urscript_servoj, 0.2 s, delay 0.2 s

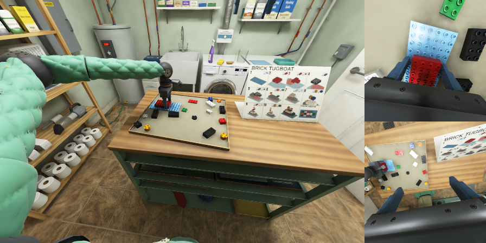R joints 130 36 -101 82 -60 107 -133, 789 -208 486, 0 0 -100, 0 -100 0, 110. L joints 102 38 -107 98 98 -80 -40, 820 156 37, 0 0 -100, -99 14 0, 73. Torso joints 562. Camera 150 7 469, 75 6 -65, 8 -100 0
servoj([2.2644, 0.6288, -1.7649, 1.4248, -1.0525, 1.8647, -2.3222]) # right
rq_move(0) # right
servoj([1.7860, 0.6667, -1.8621, 1.7025, 1.7078, -1.3902, -0.7068]) # left
rq_move(85) # left
set_torso([0.562])

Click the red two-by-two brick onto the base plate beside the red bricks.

servoj([2.2648, 0.6298, -1.7647, 1.4264, -1.0524, 1.8643, -2.3217]) # right
servoj([1.8082, 0.6601, -1.8433, 1.7122, 1.7284, -1.4178, -0.6828]) # left
